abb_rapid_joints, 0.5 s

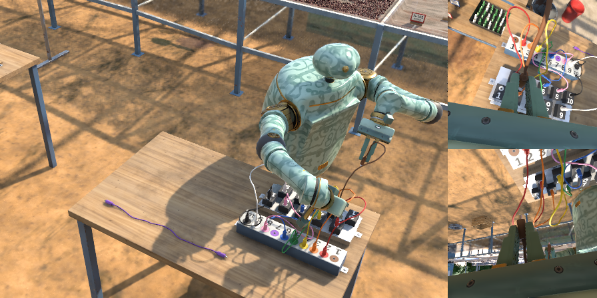R joints 130 50 -115 38 -94 148 15, 545 -424 304, -7 67 -74, -98 -19 -8, 12. L joints 105 4 -63 103 105 -93 69, 434 -156 302, 24 -65 -72, -87 -48 14, 12. Torso joints 240. Base. Camera 1178 -1382 1341, -61 51 -61, 61 79 4
T_ROB_R: MoveAbsJ [130.4,50.4,-115.0,38.2,-94.3,148.5,15.5], vmax, fine, tool0;
T_ROB_R: g_MoveTo 11.5;
T_ROB_L: MoveAbsJ [104.9,3.9,-63.4,103.3,104.7,-92.6,69.0], vmax, fine, tool0;
T_ROB_L: g_MoveTo 11.5;
Set_torso [240.4];
Set_base [0.0,0.0,0.0];

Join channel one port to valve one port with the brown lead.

T_ROB_R: MoveAbsJ [130.5,50.5,-114.9,38.3,-94.3,148.3,15.7], vmax, fine, tool0;
T_ROB_R: g_MoveTo 0.5;
T_ROB_L: MoveAbsJ [105.0,3.9,-63.4,103.3,104.7,-92.7,69.1], vmax, fine, tool0;
T_ROB_L: g_MoveTo 0.0;
Set_base [5.1,5.0,2.3];
